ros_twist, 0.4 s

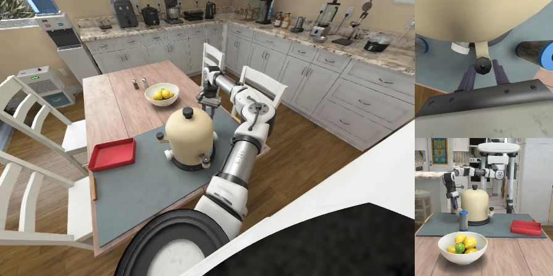R 770 -308 150, -13 16 -98, 79 61 0, 38. Base. Head -27 49. Camera 239 -35 655, 58 -30 -75, -45 -89 0

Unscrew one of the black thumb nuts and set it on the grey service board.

twist: {linear: {x: -0.013, y: -0.013, z: 0.001}, angular: {x: 0.00, y: 0.00, z: 0.00}}
gripper: {position: 0.038}
cmd_vel: {linear: {x: 0.000, y: 0.000}, angular: {z: 0.000}}
head: {pan: 0.00, tilt: 0.00}
